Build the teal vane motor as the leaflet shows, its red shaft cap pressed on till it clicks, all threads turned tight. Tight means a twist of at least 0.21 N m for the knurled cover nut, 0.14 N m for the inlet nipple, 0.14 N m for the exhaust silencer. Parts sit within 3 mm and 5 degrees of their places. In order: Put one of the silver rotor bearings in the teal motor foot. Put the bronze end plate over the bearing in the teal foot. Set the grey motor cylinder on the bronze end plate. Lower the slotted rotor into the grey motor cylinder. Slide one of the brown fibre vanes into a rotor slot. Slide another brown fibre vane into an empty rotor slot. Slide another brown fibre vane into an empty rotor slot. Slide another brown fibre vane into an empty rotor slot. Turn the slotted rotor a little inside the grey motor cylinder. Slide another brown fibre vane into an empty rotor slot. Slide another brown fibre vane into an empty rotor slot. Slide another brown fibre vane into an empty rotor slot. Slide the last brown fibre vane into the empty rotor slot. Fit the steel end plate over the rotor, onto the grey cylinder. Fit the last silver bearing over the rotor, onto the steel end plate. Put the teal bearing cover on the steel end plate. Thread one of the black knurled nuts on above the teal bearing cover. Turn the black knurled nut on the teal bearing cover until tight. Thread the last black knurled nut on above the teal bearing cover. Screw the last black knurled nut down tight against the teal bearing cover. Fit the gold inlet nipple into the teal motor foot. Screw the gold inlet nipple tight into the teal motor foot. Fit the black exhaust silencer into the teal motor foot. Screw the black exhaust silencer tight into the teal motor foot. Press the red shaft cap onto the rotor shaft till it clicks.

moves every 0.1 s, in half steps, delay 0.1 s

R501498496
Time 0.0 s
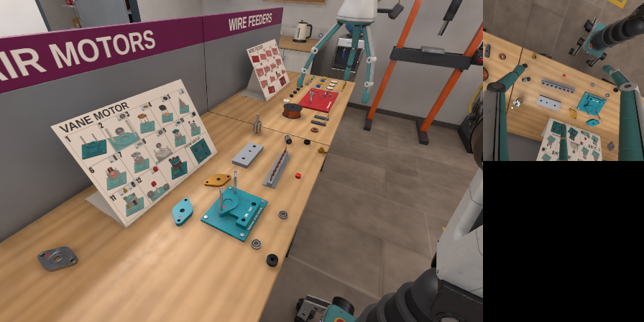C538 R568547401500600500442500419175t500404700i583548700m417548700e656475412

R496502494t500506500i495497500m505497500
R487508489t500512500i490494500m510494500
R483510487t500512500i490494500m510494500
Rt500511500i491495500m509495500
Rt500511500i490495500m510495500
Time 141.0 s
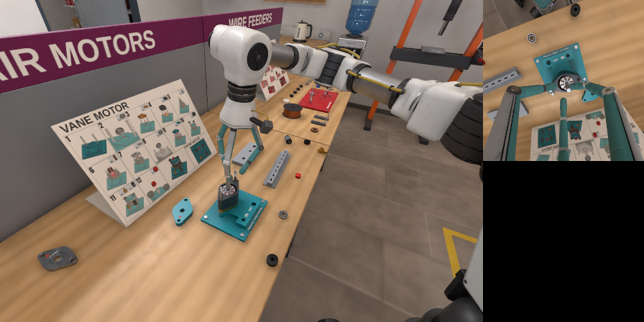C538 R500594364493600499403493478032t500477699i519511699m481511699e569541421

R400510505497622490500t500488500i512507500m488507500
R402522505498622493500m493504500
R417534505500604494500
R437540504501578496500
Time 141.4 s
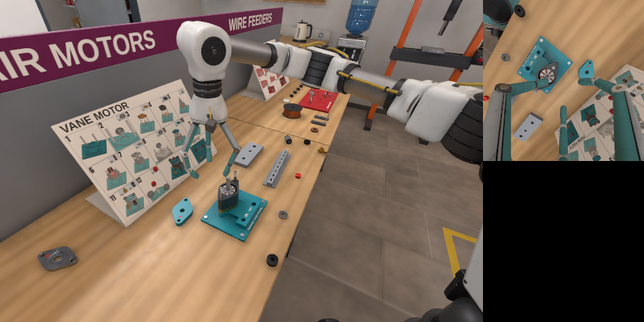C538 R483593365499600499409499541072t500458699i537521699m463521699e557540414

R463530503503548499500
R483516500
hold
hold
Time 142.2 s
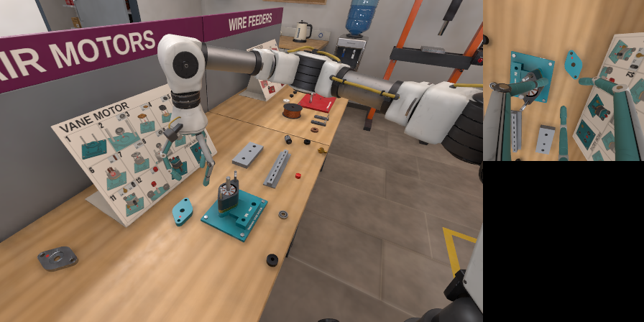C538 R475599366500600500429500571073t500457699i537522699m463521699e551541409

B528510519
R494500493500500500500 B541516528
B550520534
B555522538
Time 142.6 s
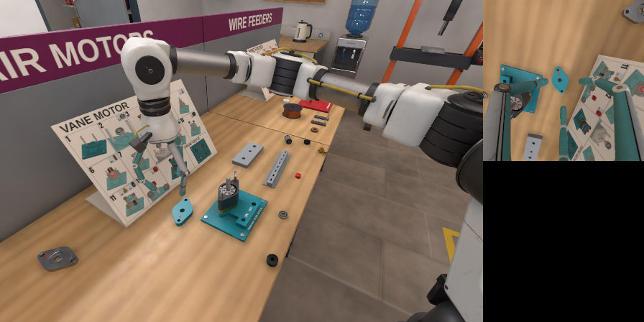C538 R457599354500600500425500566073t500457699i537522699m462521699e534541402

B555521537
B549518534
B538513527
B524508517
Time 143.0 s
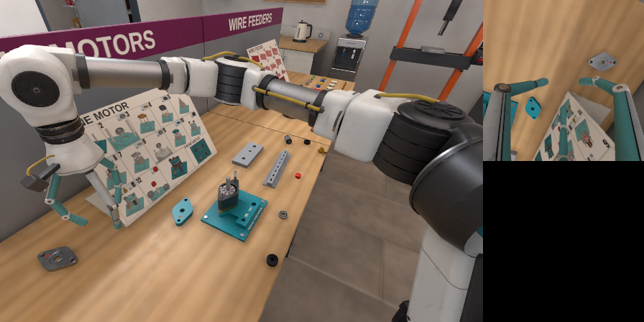C538 R429599328500600500419500558073t500457699i537522699m463521699e501541385

hold
hold
hold
hold
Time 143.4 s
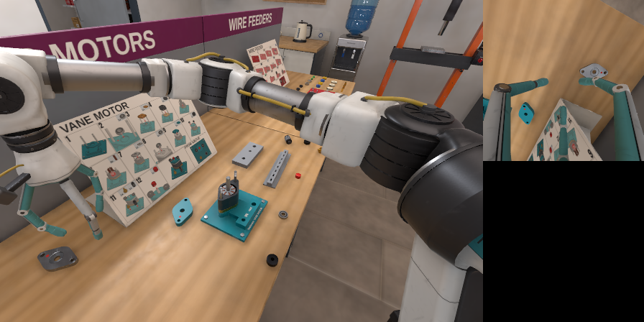C538 R425599324500600500417500556073t500457699i537522699m462521699e492541381

hold
hold
hold
hold
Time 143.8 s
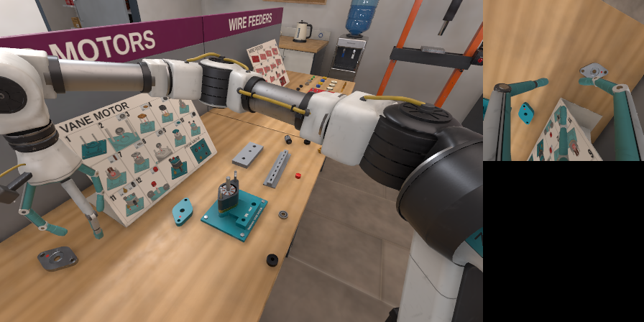C538 R425599324500600500418500557073t500457699i537522699m462521699e492541380

hold
hold
R476500495500518500500
R448504491500540500500
R417514488500576500500
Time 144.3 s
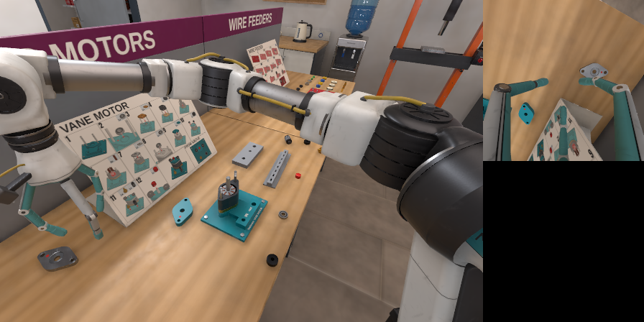C538 R424599324500600500418500558073t500457699i537522699m462521699e492541380

R399524485500602500500
R396538486502620501500
R402550486501624503500
R419564488501612503500
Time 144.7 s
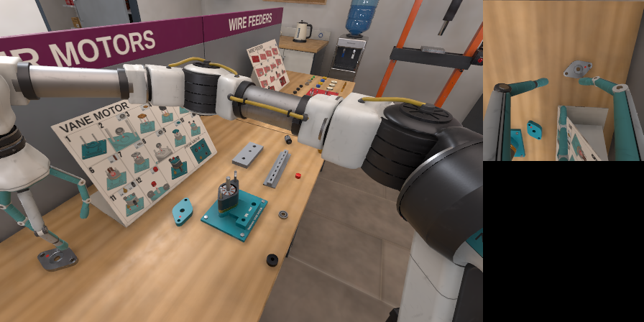C538 R410602322501600500453501588073t500457699i537522699m462521699e484542369

R439572492501590503500
R464572495501558503500
R484564498
R496542499
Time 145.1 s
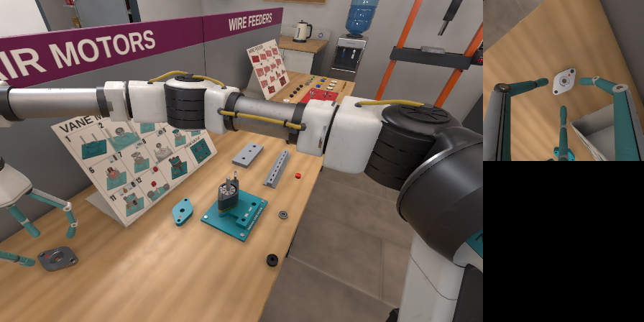C538 R398613321501600500505500600073t500457699i537522699m462521699e479546359

hold
R503506499
hold
hold
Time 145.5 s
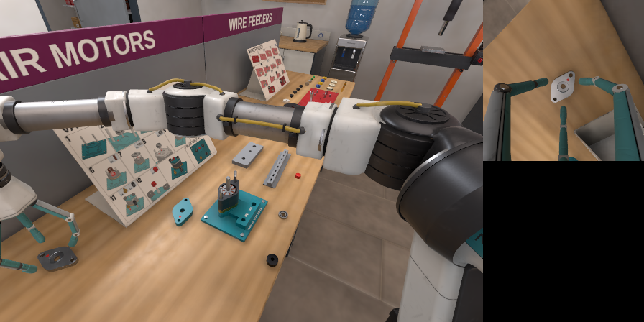C538 R398619321500600500510500599073t500457699i537522699m462521699e479548358

hold
R508502501500504500500
R511508504500508500500
R513512505
R509516504
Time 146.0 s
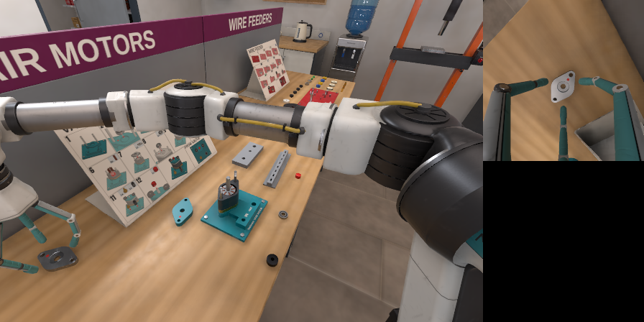C538 R398620321500600500512500599073t500457699i537522699m462521699e479549359

R504520500
R503526499
R503526499
R503522497
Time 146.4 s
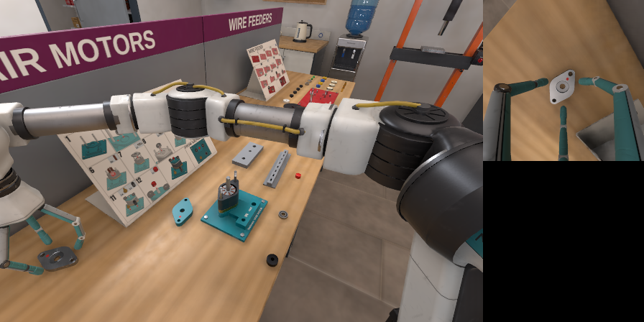C538 R399623322500600500513500599073t500457699i537522699m462521699e480551360

hold
hold
R503500499
Rt500503500i498499500m502499500
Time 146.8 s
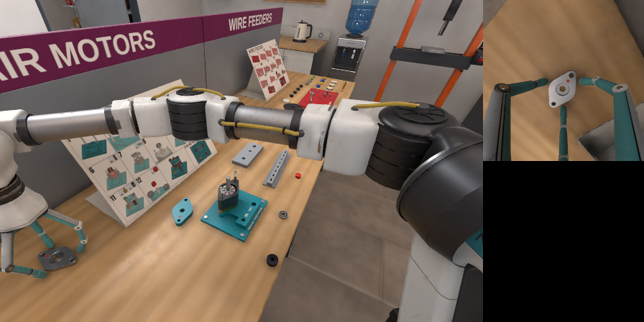C538 R399626321500600500513500599073t500457699i537522699m462521699e480552360

Rt500505500i496497500m504498500
R503498499t500505500m504498500
Rt500505500i496498500m504498500
Rt500501500i499500500m501500500
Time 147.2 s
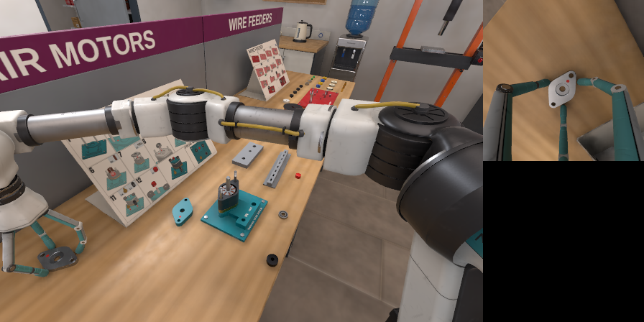C538 R399627322500600500513500599066t500461699i534519699m466520699e480552360

Rt500506499i493496499m507496499
R503498499t500513497i484491496m516491496
Rt500520495i475486493m525485493
Ri479487494m521487494
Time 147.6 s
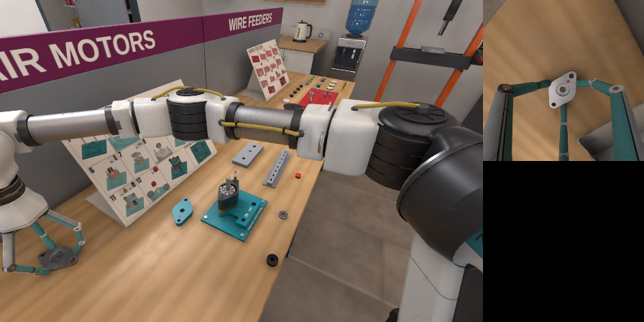C538 R399627322500600500513500599057t500464699i529518699m471518699e480552360

Rt500516497i484488496m517487496
Rt500513498i488488497m513488497
Rt500511498i491489497m510489497
Rt500510499i493490498m508490498
Rt500509499i494492498m507491498
hold
Rm506492498
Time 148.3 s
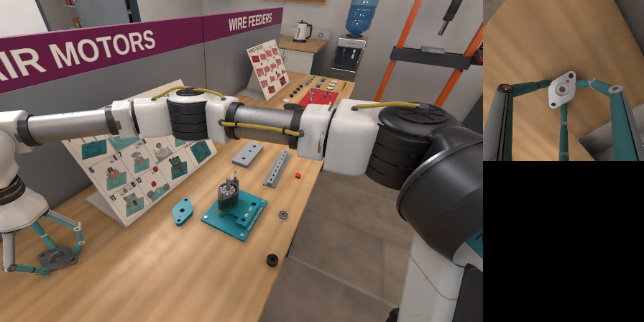C538 R399627322500600500513500599057t500463699i529517699m471518699e480552360

Rt500511498
hold
Ri493492498m507491498
R503492497
R503470497
R504440495502494501500
R508400490501472503500
R515372482499446502500
R524356471500414500500i493491498m507490498
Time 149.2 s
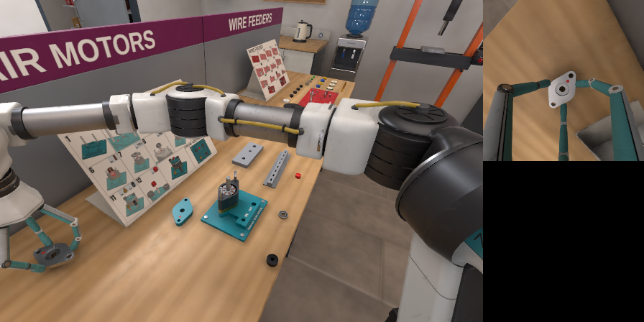C538 R399620321500600500510500600057t500463699i529517699m470517699e480549360

R530354460501394498500
R538370450501394498500
R540390445500408500500
R539422448500432500500t500512498i494490498m508490498
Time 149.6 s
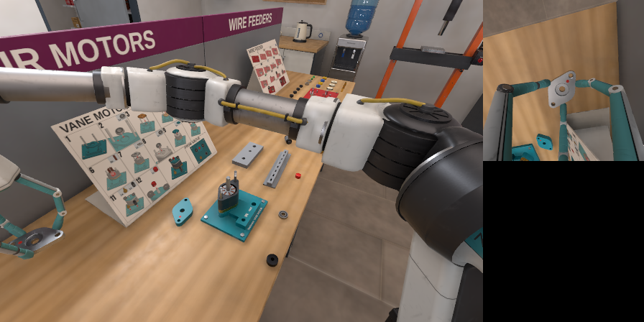C538 R403599316500600500461500592057t500463699i529517699m470517699e480539360

R534450455500454500500
R523474468501474498500
hold
R507494492
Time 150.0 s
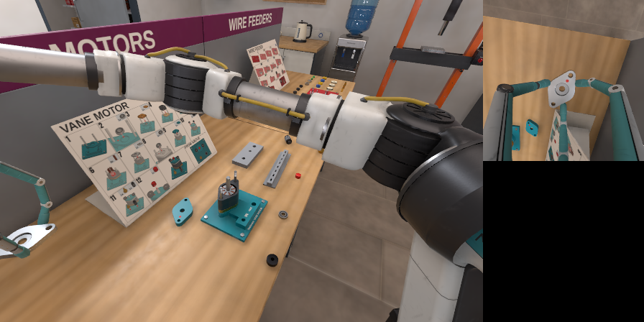C538 R408589309499600500434500575057t500462699i530516699m471517699e479535359

hold
hold
Ri494492498m506490498 B499500499
B495501493
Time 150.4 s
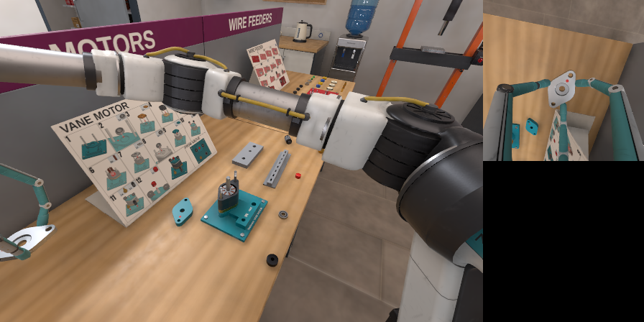C538 R408589308500600500433500574057t500462699i530516699m471517699e479535359

B488502480
B479503464
R507492498499500502500 B470505450
B463506440
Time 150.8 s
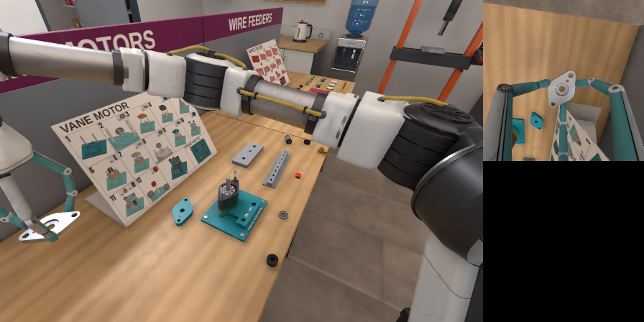C538 R417589320501600500438500579057t500462699i530516699m470516699e489535364

R505494498 B458508431
B455508425
B454509423
B455509425
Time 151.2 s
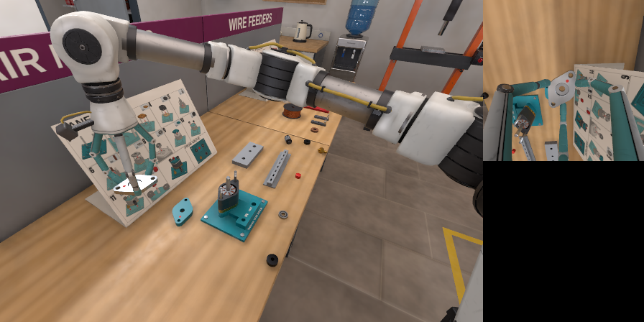C538 R448589351500600500455500590057t500462699i529516699m470516699e525535379

B458508429
Ri495491499 B463507437
B469505448
B477504461
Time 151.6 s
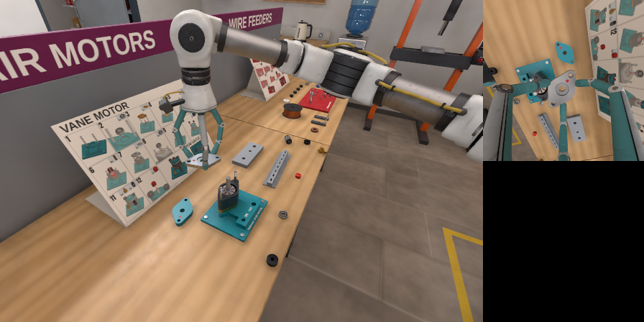C538 R483589374500600500473500596057t500462699i530516699m470516699e565535387

B486502476
hold
Rt500512498i495492498m505491498
hold
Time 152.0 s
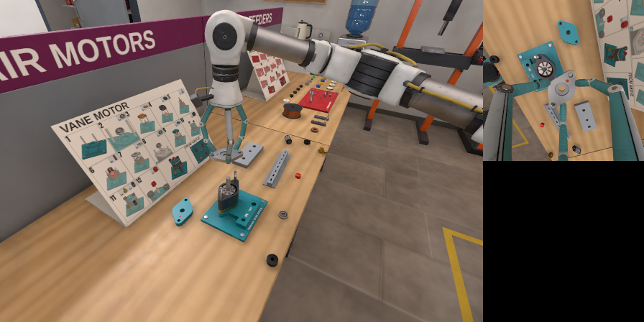C538 R495589379500600500479500598057t500462699i530516699m470516699e582535387

hold
hold
hold
hold
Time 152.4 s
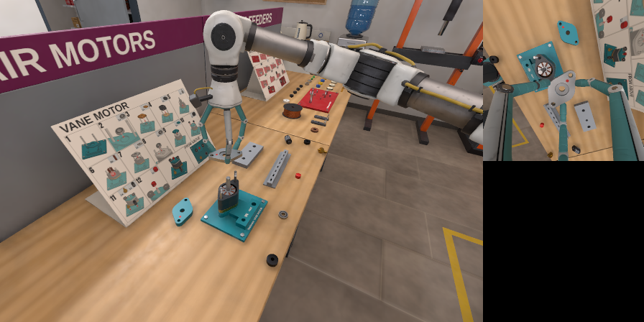C538 R494589379500600500479500598058t500462699i530516699m470516699e581535388

R505488476500472500500
R506482457500442500500
R508484439500410500500
R509492433501392498500
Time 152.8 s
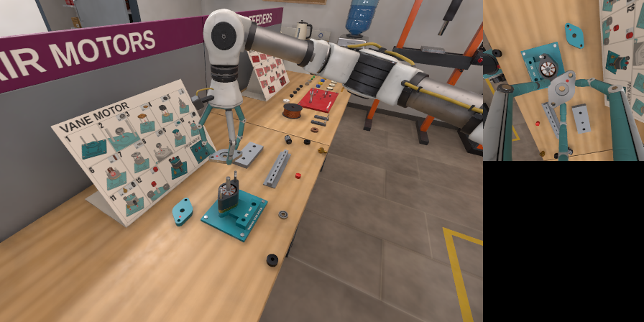C538 R495588376500600500463500593058t500462699i530516699m470516699e581535388

R509504433501392498500
R508516439501402498500
R506526455498430499500
R504534472498456499500
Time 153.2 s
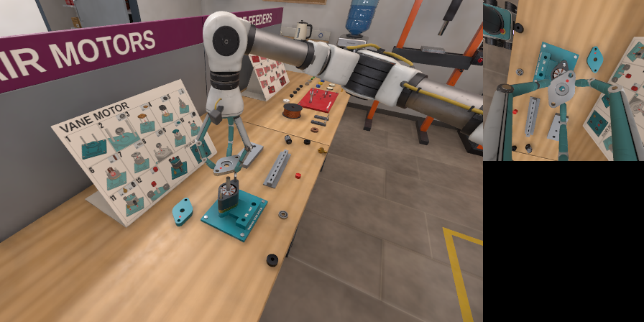C538 R495589367500600501423500563058t500462699i530516699m470516699e580535387

R503526486
hold
hold
R503498497
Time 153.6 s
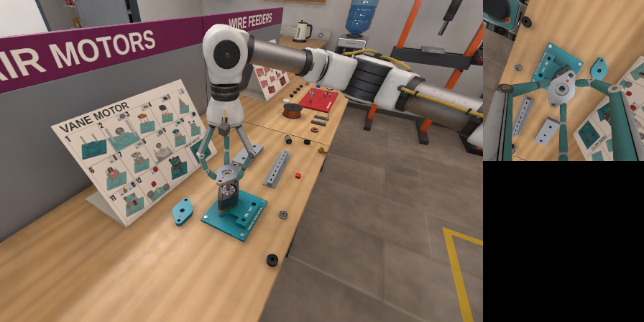C538 R496594364501600500412501547058t500462699i530516699m470516699e580538387

hold
hold
hold
R501500496502500501500
R502506494502502501500
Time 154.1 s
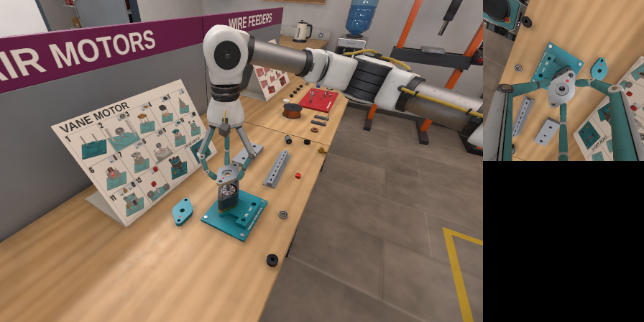C538 R496594364501600500412501547058t500462699i530516699m470516699e580538387

R502512494
R503516497502502501500
R503520497
R501524496
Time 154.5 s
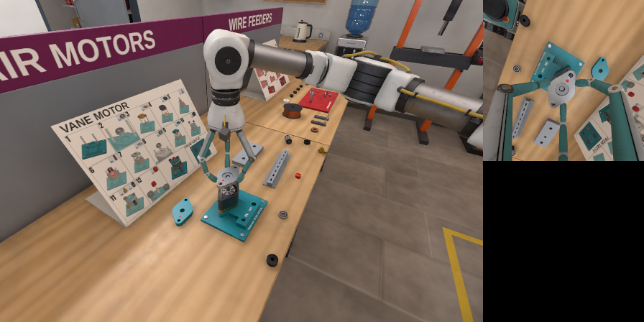C538 R496596364500600501412500548058t500462699i530516699m470516699e580539387

R501536496
R501546498
R501546498
R501536498
